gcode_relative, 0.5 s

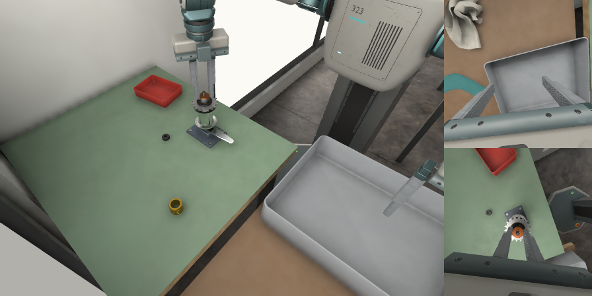R 565 -222 1013, 0 0 -100, -89 45 0, 30. L 542 365 1022, 0 0 -100, 0 -100 0, 128. Base. Camera 927 256 1459, -44 -49 -75, -74 67 -1

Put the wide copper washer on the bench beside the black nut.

T1 G91 G1 X10.1 Y-5.9 Z46.1 A-0.1 B0.2 C-13.9 S19.6
